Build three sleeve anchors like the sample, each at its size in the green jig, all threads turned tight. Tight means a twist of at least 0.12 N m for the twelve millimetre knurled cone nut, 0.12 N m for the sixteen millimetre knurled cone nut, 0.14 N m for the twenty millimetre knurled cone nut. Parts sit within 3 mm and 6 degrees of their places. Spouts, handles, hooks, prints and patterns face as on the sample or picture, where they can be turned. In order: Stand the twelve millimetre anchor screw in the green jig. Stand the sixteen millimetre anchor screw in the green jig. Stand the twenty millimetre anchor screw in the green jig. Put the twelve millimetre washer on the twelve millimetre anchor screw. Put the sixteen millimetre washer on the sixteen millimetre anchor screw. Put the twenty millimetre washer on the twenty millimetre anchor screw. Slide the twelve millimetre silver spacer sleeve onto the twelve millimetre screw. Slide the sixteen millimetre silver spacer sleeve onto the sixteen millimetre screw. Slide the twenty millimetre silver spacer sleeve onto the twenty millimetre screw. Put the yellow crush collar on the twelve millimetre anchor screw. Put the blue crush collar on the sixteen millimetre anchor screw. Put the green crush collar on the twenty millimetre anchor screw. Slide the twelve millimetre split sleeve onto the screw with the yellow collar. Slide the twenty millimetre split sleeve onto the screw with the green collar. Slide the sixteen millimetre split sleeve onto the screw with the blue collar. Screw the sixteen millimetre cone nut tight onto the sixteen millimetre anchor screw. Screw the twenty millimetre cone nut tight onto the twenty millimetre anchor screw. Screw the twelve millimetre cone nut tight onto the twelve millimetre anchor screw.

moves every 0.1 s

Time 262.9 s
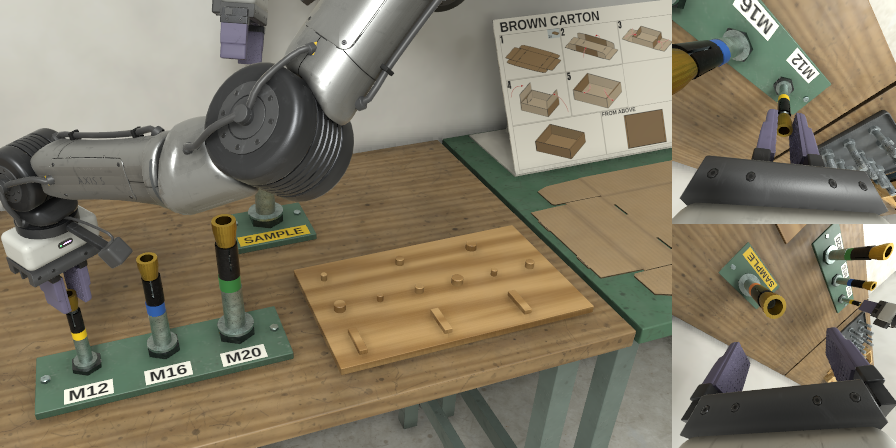C533 R463595515492591459490459410094e543571558 L418637420500600500431500427018e489565389

L500500500500552500500
L500500501500552500500
L500500501500552500500
L500500500500553500500
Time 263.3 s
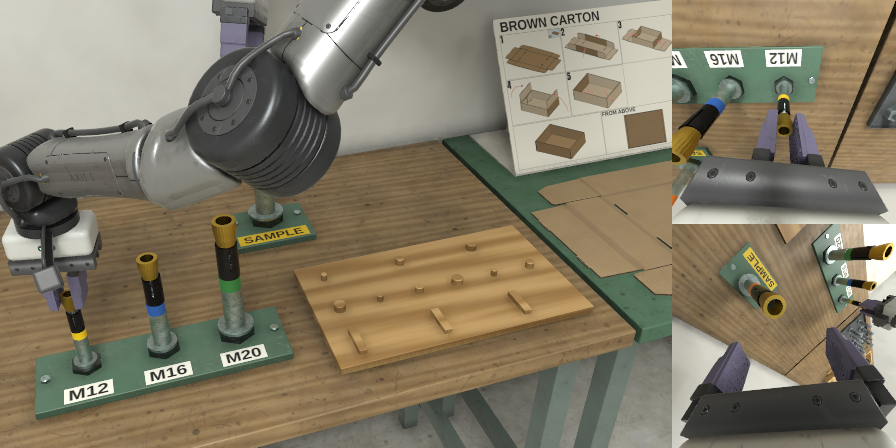C533 R463595515492591459490459410094e543571558 L418637420500600500400500496018e486561386

L500500500500553500500
L500500500500552500500
L500500500500552500500
L500500500500553500500
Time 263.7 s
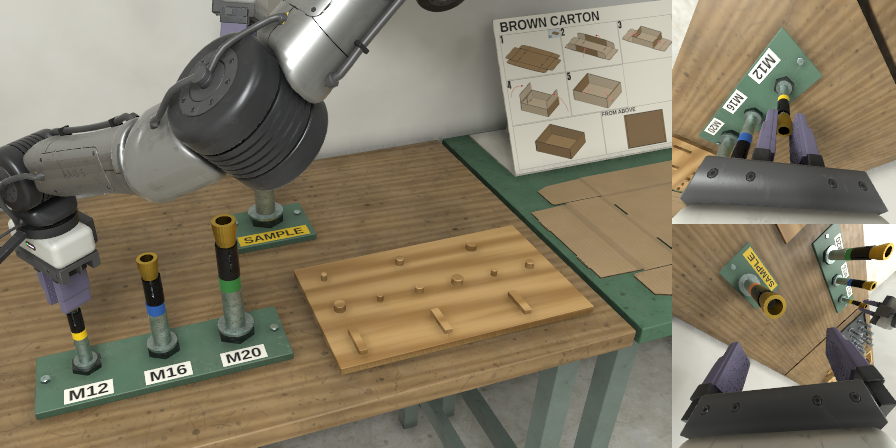C533 R463595515492591459490459410094e543571558 L418637420500600500427500568018e483558384

L500500500500553500500
L500500500500552500500
L500500500500552500500
L500500500500552500500
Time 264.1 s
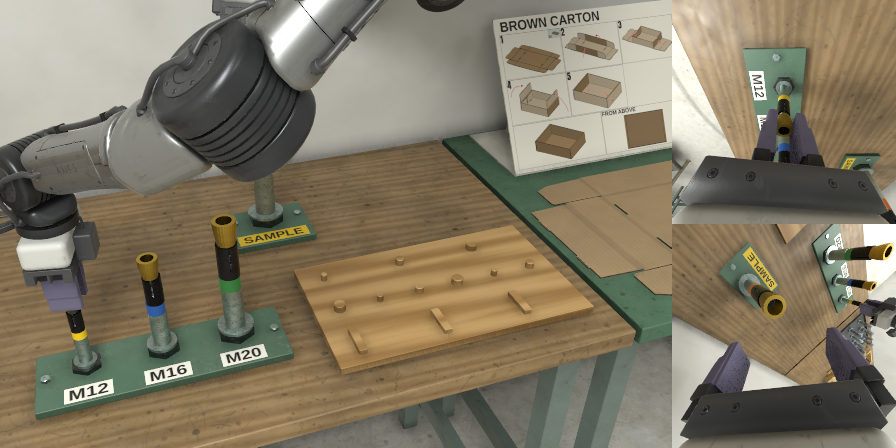C533 R463595515492591459490459410094e543571558 L418637420500600500496500600018e481555383

L500500500500549500510
L500500500500531500500
hold
hold
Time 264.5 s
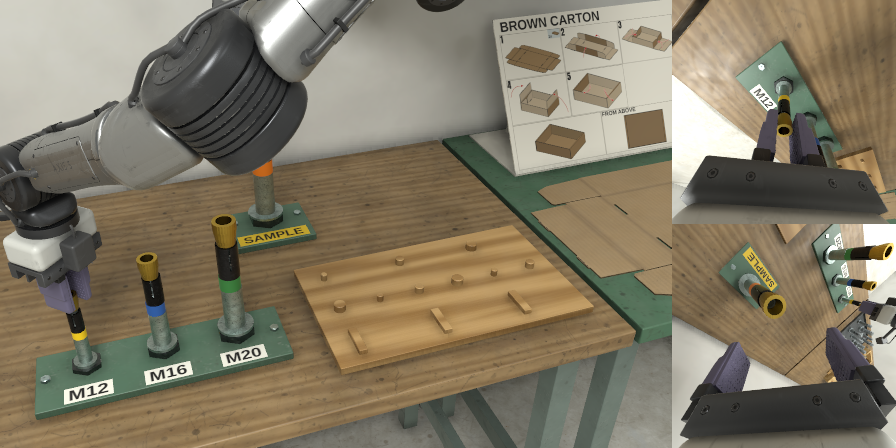C533 R463595515492591459490459410094e543571558 L418637420500600500542500591018e479553382

hold
hold
hold
hold
L500500500500478500500
